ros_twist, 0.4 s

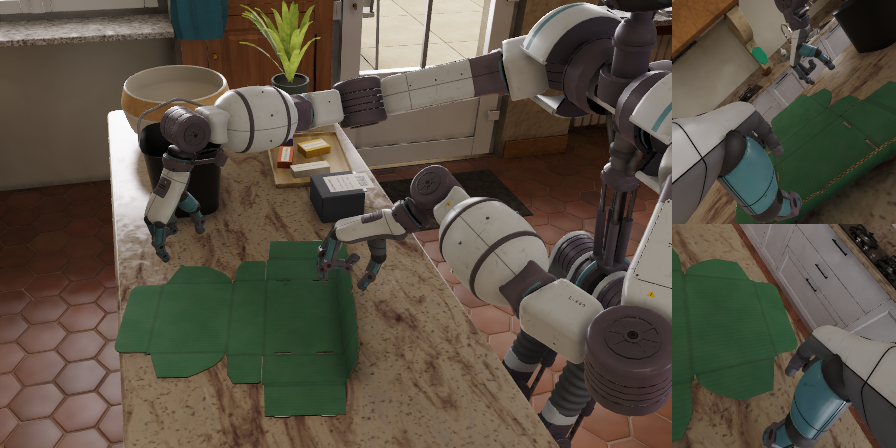R 870 -247 64, -23 -14 -96, 82 50 -26, 53, tips 21 8 154, 22 108 155, 9 54 93. L 589 34 119, 25 3 -97, -93 29 -23, 36, tips 21 -19 153, 22 -97 154, 9 -54 93. Base. Camera 947 1042 938, -27 -79 -55, -95 30 3

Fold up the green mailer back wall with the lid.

right_twist: {linear: {x: 0.000, y: 0.000, z: 0.000}, angular: {x: 0.00, y: 0.00, z: 0.00}}
right_gripper: {position: 0.053}
right_thumb: {thumb_x: 0.000, thumb_y: 0.000, thumb_z: 0.000}
right_index: {index_x: 0.000, index_y: 0.000, index_z: 0.000}
right_middle: {middle_x: 0.000, middle_y: 0.000, middle_z: 0.000}
left_twist: {linear: {x: 0.020, y: -0.001, z: -0.001}, angular: {x: 0.14, y: 0.02, z: -0.71}}
left_gripper: {position: 0.038}
left_thumb: {thumb_x: 0.000, thumb_y: 0.000, thumb_z: 0.000}
left_index: {index_x: 0.000, index_y: 0.000, index_z: 0.000}
left_middle: {middle_x: 0.000, middle_y: 0.000, middle_z: 0.000}
cmd_vel: {linear: {x: 0.000, y: 0.000}, angular: {z: 0.000}}
